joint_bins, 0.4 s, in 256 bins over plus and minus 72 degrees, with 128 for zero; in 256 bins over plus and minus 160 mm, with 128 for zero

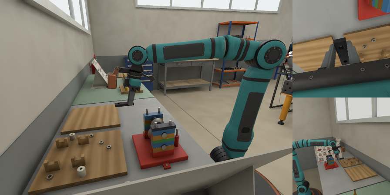R joints 16 -11 106 3 73 -17, 573 -138 1013, 21 -1 -98, 0 100 -1, 27. Base. Camera 667 551 1282, -23 -91 -34, -97 25 -1

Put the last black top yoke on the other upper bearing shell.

116 115 135 125 134 140 1 128 128 128
